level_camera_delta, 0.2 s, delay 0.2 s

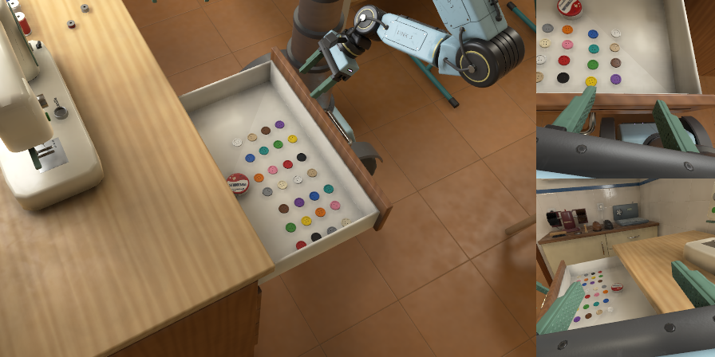R -172 888 993, 21 7 -98, -97 -13 -21, 110. L 142 1044 877, -62 76 -20, -29 1 96, 72. Camera 1177, 3 87 50, 100 -4 0

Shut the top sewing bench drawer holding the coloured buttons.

R500500500 L524506524501506499500
